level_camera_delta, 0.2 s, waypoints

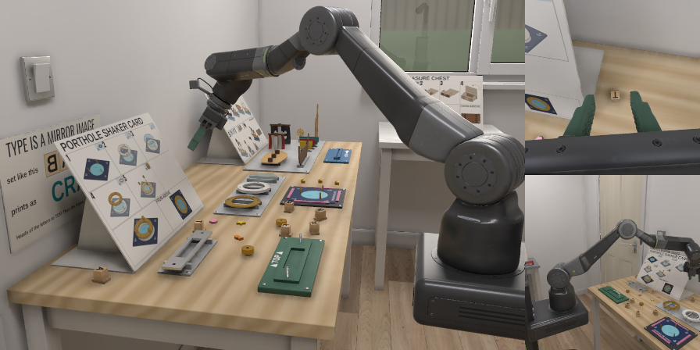R -200 283 1391, -56 83 -3, -4 0 100, 44. Base. Camera 452, 0 26 97, 100 1 0

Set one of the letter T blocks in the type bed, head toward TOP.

R499522500500500500500 B500500500
